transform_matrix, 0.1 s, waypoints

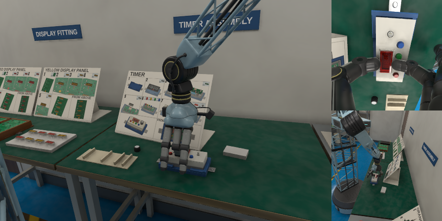R 451 103 831, 0 0 -100, -78 -63 0, 20, tips 0 -24 158, 30 100 174, 0 19 159, -30 100 174. Base. Camera 86 -453 1216, 46 82 -34, 86 -50 -5
matrix: 0.630 -0.777 -0.002 0.451 -0.777 -0.630 -0.001 0.103 0.000 0.002 -1.000 0.831; gripper: 0.020; thumb: 0.000 -0.024 0.158; index: 0.030 0.100 0.174; middle: 0.000 0.019 0.159; ring: -0.030 0.100 0.174
base: 0.000 0.000 0.000

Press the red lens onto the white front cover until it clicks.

gripper: 0.023; middle: 0.000 0.022 0.160
